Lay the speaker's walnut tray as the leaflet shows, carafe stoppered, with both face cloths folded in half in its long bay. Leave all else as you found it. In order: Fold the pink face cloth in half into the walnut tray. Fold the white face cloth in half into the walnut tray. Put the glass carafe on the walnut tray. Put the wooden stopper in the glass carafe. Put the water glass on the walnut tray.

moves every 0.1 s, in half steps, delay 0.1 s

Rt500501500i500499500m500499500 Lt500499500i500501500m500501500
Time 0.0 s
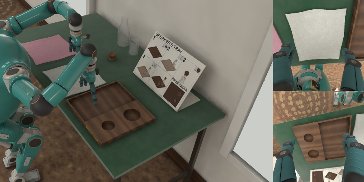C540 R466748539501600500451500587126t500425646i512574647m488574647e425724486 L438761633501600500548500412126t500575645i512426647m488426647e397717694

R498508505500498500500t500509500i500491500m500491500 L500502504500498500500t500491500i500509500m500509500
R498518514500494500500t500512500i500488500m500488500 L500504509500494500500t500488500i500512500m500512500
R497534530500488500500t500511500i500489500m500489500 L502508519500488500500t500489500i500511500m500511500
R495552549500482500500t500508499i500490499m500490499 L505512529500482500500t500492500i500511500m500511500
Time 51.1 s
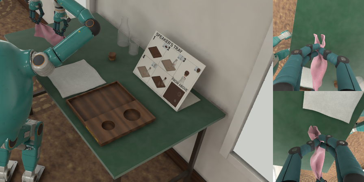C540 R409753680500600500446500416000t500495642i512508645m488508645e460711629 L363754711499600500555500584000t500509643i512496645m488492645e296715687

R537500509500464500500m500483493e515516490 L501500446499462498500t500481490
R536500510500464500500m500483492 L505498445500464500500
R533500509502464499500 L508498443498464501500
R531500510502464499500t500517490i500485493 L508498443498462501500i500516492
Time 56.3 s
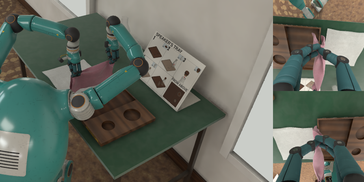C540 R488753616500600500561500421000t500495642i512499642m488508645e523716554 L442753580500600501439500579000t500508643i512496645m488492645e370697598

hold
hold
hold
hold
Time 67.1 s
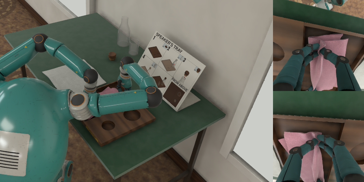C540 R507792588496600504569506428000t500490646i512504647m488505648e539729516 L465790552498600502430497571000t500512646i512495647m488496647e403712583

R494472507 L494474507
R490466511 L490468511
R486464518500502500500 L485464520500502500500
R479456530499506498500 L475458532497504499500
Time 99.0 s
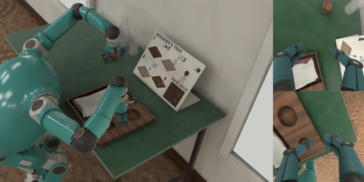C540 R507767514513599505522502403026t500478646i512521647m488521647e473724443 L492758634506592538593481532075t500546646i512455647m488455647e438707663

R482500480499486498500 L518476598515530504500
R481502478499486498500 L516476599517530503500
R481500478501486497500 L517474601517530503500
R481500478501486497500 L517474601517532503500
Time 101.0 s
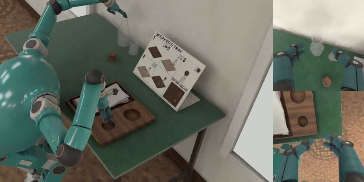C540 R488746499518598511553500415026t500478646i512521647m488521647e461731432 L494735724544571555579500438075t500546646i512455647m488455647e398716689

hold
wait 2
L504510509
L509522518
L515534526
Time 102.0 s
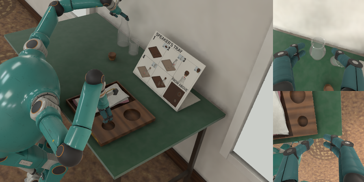C540 R488746499518598511553500415026t500478646i512521647m488521647e462731432 L499744731543571556579499439070t500544646i512457647m488457647e401719689

L517528521t500494499i500504499m500504499
L511520515t500497500i500502500m500502500
L506512508t500494499i500505499m500505499
L504504503t500501500i500500501m500500501
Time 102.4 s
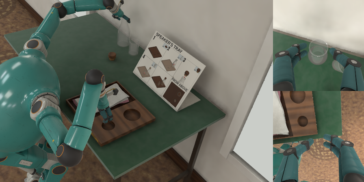C540 R488746499518598511553500415026t500478646i512521647m488521647e462731432 L502751736543571556579500439060t500539645i512461646m488462646e405721689

L501502502i500499500m500499500
hold
Lt500495500i500505500m500505500
Lt500495500i500505500m500505500
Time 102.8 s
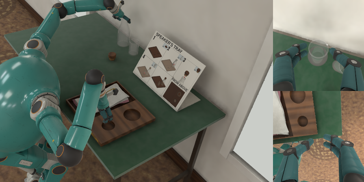C540 R488746499518598511553500415026t500478646i512521647m488521647e462731432 L502752737543571556579500439061t500539645i512462647m488462647e405722689

Lt500495500i500505500m500505500
Lt500495500i500505500m500505500
Lt500495500i500505500m500505500
Lt500495500i500505500m500505500
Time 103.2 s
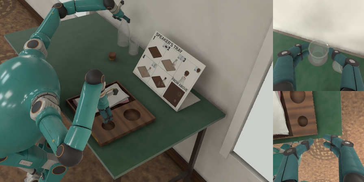C540 R488746499518598511553500415026t500478646i512521647m488521647e462731432 L502752737543571556579500439048t500533645i512468647m488468647e405722689

Lt500501500i500505500m500505500
Lt500501500i500501500m500501500
Lt500490497i500507498m500507498
Lt500478494i500513496m500514496
Lt500472490i500519494m500520494
hold
Lt500474491i500520494m500520494
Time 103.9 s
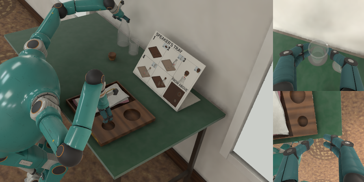C540 R488746499518598511553500415026t500478646i512521647m488521647e462731432 L502752737543571556579500439040t500529645i512472646m488472646e405722689

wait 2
L500492500
L499482498e500488496
L498462496
L498444492
L499426485500504500500
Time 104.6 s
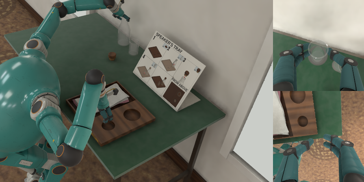C540 R488746499517598511553500415026t500478646i512521647m488521647e462731432 L502748737543571556579500439040t500529645i512472646m488472646e405720688

L501416475500508500500
L503416461500512500500
L506420446500518500500
L509424431500524500500
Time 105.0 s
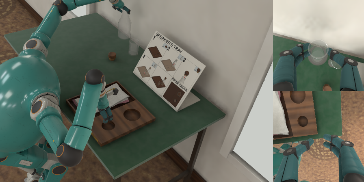C540 R488746499518598511553500415026t500478646i512521647m488521647e462731432 L503731731546571553575500434040t500529645i512472646m488472646e407715686

L511430422500528500500
L513438416500530500500e501474488
L516442413500530500500e500476487
L517450410500532500500
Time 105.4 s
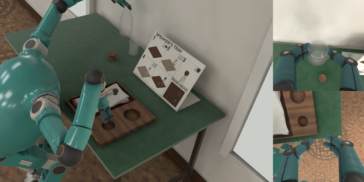C540 R488746499518598511553500415026t500478646i512521647m488521647e462731432 L505716715556571542560500420040t500529645i512472646m488472646e407710684

L518458407499534498500
L521468404500534500500e516498492
L520478402500534500500e519498493
L522488401498536501500e518496491
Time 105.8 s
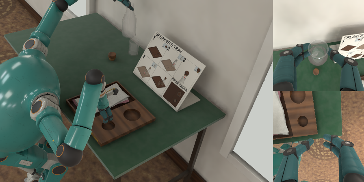C540 R488746499518598511553500415026t500478646i512521647m488521647e462731432 L509707694565571527539500408040t500529645i512472646m488472646e409707682

L524492400498536501500e517496490
L525498399500536500500e519496489
L524500398499536498500
L523500398499536498500
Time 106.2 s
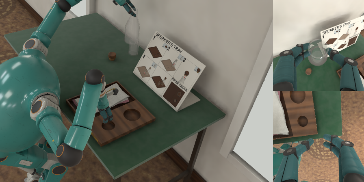C540 R488746499517598511553500415026t500478646i512521647m488521647e461731432 L515706671570571509512500401040t500529645i512472646m488472646e414706679

L523504398498536501500
L522506401498536501500
L522506401500534500500
L521508399500534500500
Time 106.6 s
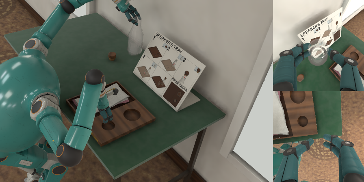C540 R488746499518598511553500415026t500478646i512521647m488521647e462731432 L520707648570571489485500401040t500529645i512472646m488472646e421706676

L520510398499534498500e537500476
L519512400499534498500e538500473
L519514400500534500500e543504469
L519514400498534501500e547506464
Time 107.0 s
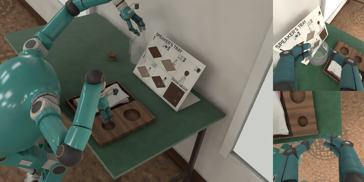C540 R488746499518598511553500415026t500478646i512521647m488521647e462731432 L524710625565571472460500409040t500529645i512472646m488472646e429707670

L516516399498534501500e546508462
R500500500 L512518399499534498500
L508522401499532498500
L502526402500532500500
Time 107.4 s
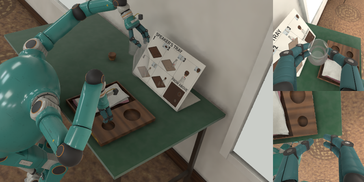C540 R488746499518598511553500415026t500478646i512521647m488521647e461731432 L527714602555571455437500422040t500529645i512472646m488472646e440708662

L496528402500532500500
L493534406500530500500
L488536408500528500500
L484536415500524500500
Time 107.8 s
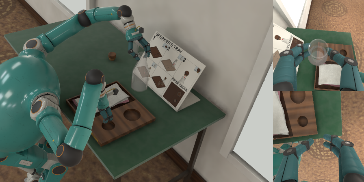C540 R488746499518598511553500415026t500478646i512521647m488521647e462731432 L527721581543571444420500439040t500529645i512472646m488472646e449712653

L483536422500522500500
L485536432497522499500e519516475
L487536444497518499500e517520481
L490538460500512500500e514522487
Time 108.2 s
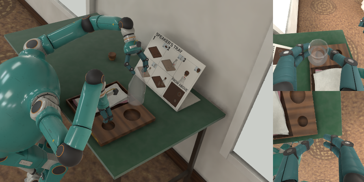C540 R488746499518598511553500415026t500478646i512521647m488521647e461731432 L523729563532571437411500455040t500529645i512472646m488472646e454717646

L493538472500508500500e513518490
L496534482500506500500e504516500
L498530490
L498522496500502500500
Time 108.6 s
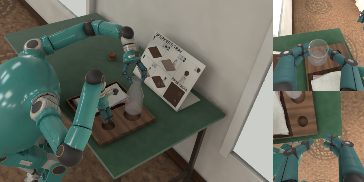C540 R488746499518598511553500415026t500478646i512521647m488521647e462731432 L522738556527571435408500461040t500529645i512472646m488472646e457721644

L498516501
L499510503
L501506502
L500502500
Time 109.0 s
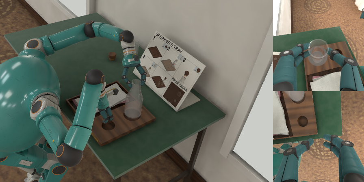C540 R488746499517598511553500415026t500478646i512521647m488521647e461731432 L522742555526571435407500462040t500529645i512472646m488472646e457723645

hold
L498498501
hold
hold
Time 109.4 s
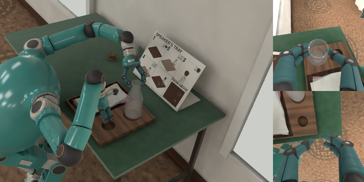C540 R488746499518598511553500415026t500478646i512521647m488521647e461731432 L522743555526571435407500462040t500529645i512472646m488472646e457724645

hold
L498500501
hold
L496502502
L495506503
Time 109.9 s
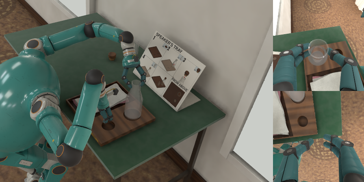C540 R488746499518598511553500415026t500478646i512521647m488521647e461731432 L521743555526571435407500462040t500529645i512472646m488472646e457724645

L495508503
L498508501
L498508501
L498510501
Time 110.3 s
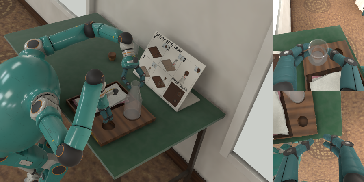C540 R488746499518598511553500415026t500478646i512521647m488521647e461731432 L521745556527571435407500462040t500529645i512472646m488472646e457725646

L500508500
L500508500
L499508498
L498508496502500499500
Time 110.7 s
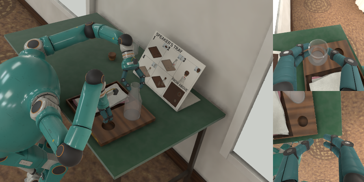C540 R488746499518598511553500415026t500478646i512521647m488521647e461731432 L521747556526571435407500462040t500529645i512472646m488472646e457726647

L499506494504500500500
L499504494
L500506496
L500510500
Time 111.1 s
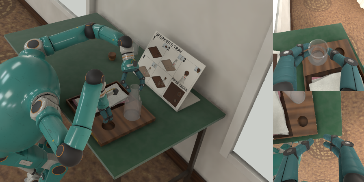C540 R488746499518598511553500415026t500478646i512521647m488521647e461731432 L521749554527572436407501462040t500529645i512472646m488472646e458726646

L500512500
L500498500
hold
hold
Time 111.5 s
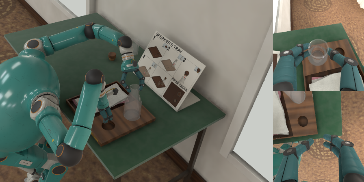C540 R488746499518598511553500415026t500478646i512521647m488521647e461731432 L521749555527572436407501462040t500529645i512472646m488472646e458726646

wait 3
L499500498t500483496i500514497m500514497
Lt500496499i500503499m500503499
Lt500501500i500499500m500499500
Lt500502500i500497500m500497500
Lt500503500i500497500m500497500
Lt500505500i500495500m500495500
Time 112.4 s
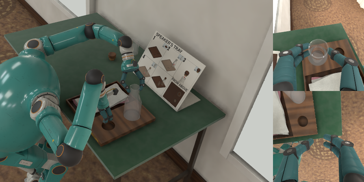C540 R488746499518598511553500415026t500478646i512521647m488521647e461731432 L520749554527572436407501462045t500531645i512470646m488470646e458726646

Lt500508500i500493500m500491500
Lt500506500m500493500
Li500496500m500496500
hold
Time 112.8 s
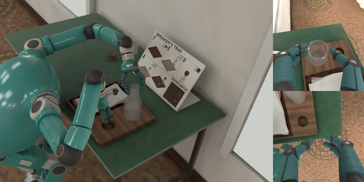C540 R488746499518598511553500415026t500478646i512521647m488521647e461731432 L520749554526572436407500462058t500538645i512464646m488462646e458726646

hold
hold
L497488508
L495474518t500505500i500496500m500496500
L489456532502498499500t500510500i500490500m500490500
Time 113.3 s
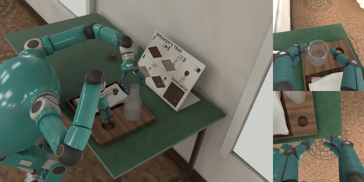C540 R488746499518598511553500415026t500478646i512521647m488521647e461731432 L520748555526572436407500462060t500539645i512462646m488462646e457726646

L483446548503496501500m500491500
L478452566501492502500
L472468577502486504500
L470492587503480505500
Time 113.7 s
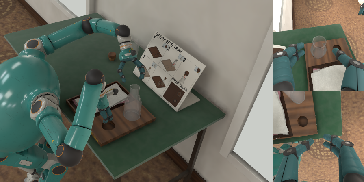C540 R488746499518598511553500415026t500478646i512521647m488521647e461731432 L517738565529573438409501459078t500548645i512453646m488453646e453721653

L470512592503476505500e441494572
L469524594503472505500
L469526594503472505500
L468530595503472505500
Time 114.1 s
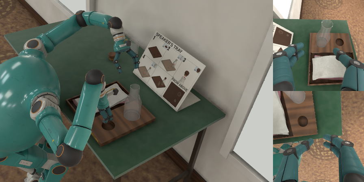C540 R488746499518598512553500415026t500478646i512521647m488521647e461731432 L510739585537575445418499443079t500549645i512453646m488452646e440719668

L467530593503472505500
L466528591503472507500
L466528591503472507500e427500541
L466528591504472505500e422496537
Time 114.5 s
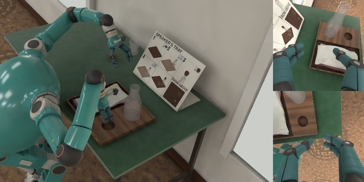C540 R488746499518598511553500415026t500478646i512521647m488521647e461731432 L503746606545577456433497426079t500549645i512453646m488452646e425722681

L464528592504472505500
L464528592503472507500
L464528592503470507500
L466528591503470505500
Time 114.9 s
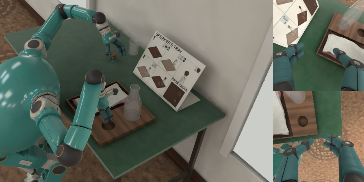C540 R488746499518598511553500415026t500478646i512521647m488521647e461731432 L496752627550580468450497413079t500549645i512453646m488452646e408722689

L465528590503472505500
L463528590503472505500
L464528592503472505500
L466528591505472506500
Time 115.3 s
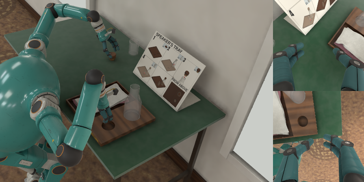C540 R488746499518598511553500415026t500478646i512521647m488521647e461731432 L488759648553583481471496404079t500549645i512453646m488452646e392724692

L467526589505472506500
L468526586503472505500
L470526581503474505500
L474522572502476504500
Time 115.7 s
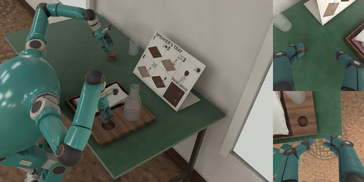C540 R488746499518598511553500415026t500478646i512521647m488521647e461731432 L481765668552585494493498400079t500549645i512453646m488452646e380725693

L476518562504480503500
L481514549504484503500
L485510538502488504500
L491508527501492502500
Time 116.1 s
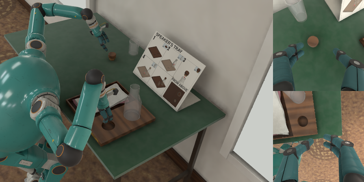C540 R488746499518598511553500415026t500478646i512521647m488521647e461731432 L476769682550586504508500400079t500549645i512453646m488452646e373725692

L494504516501494502500
L497502508
L501500502500500500500
hold
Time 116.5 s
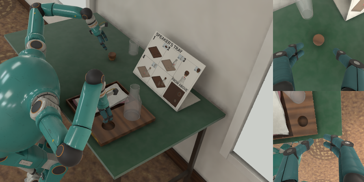C540 R488746499518598511553500415026t500478646i512521647m488521647e461731432 L474770687549587507513500401079t500549645i512453646m488452646e372725692

hold
hold
L507512501
L516526501
L526540503
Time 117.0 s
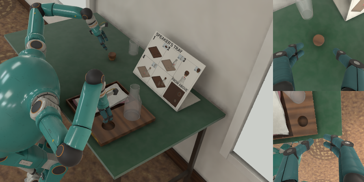C540 R488746499518598511553500415026t500478646i512521647m488521647e461731432 L475771687549587506512500401079t500549645i512453646m488452646e373725692

L533550504501500497500t500494500i500505500m500505500
L530552503
L528548502i500505500m500505500e529508504
L523542502e526506503
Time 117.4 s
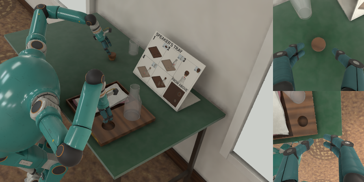C540 R488746499518598511553500415026t500478646i512521647m488521647e461731432 L481781687550587506512500401072t500545645i512456646m488455646e378728693

L519534502t500492500i500506500m500506500e523506502
L512526503t500498500i500502500m500502500
L508514503t500501500
L503506501t500503500
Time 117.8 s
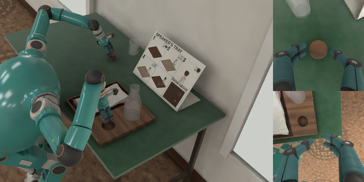C540 R488746499518598511553500415026t500478646i512521647m488521647e461731432 L486789688550586506512500401062t500539645i512460646m488460646e383729694

hold
hold
Lt500496500i500504500m500504500
Lt500495500i500505500m500505500
Lt500495500m500505500
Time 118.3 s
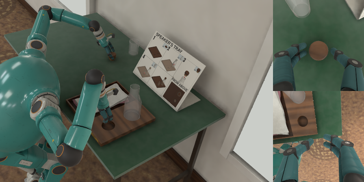C540 R488746499518598511553500415026t500478646i512521647m488521647e461731432 L486789688550586506512500401064t500541645i512460646m488460646e384730694

Lt500495500i500505500m500505500
Lt500495500i500505500m500505500
Lt500495500i500505500m500505500
Lt500495500i500505500m500505500
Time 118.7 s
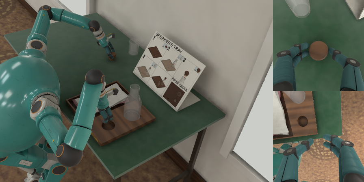C540 R488746499518598511553500415026t500478646i512521647m488521647e461731432 L486789688550586506512500401052t500535645i512466646m488466646e384730694

Lt500495500i500505500m500505500
Lt500501500i500505500m500500501
Lt500501500i500501500m500499500
Lt500490498i500506499m500508499
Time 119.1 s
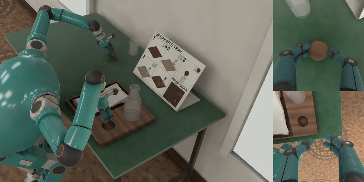C540 R488746499518598511553500415026t500478646i512521647m488521647e461731432 L486789688550586506512500401046t500532646i512471647m488469647e384729694

Lt500478494i500513497m500516496
Lt500472490i500519494m500521494
Li500519494
Lt500474491i500521494m500522494
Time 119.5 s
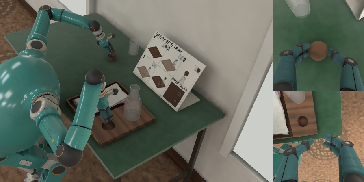C540 R488746499518598511553500415026t500478646i512521647m488521647e461731432 L486789688550586506512500401042t500530645i512472646m488470647e384729694

hold
hold
L500488500
L500474500
L498458501
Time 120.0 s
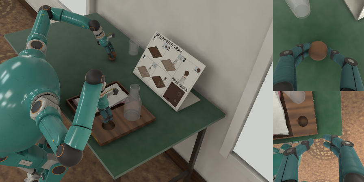C540 R488746499518598511553500415026t500478646i512521647m488521647e461731432 L486788688550586506512500401042t500529645i512472646m488470647e384729694

L497446499
L497444499
L497446499
L497456499
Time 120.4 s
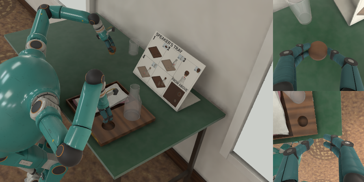C540 R488746499518598511553500415026t500478646i512521647m488521647e461731432 L485776688550586506512500401042t500529645i512472646m488470647e382728693

L498464501
L500476500
L500486500
hold
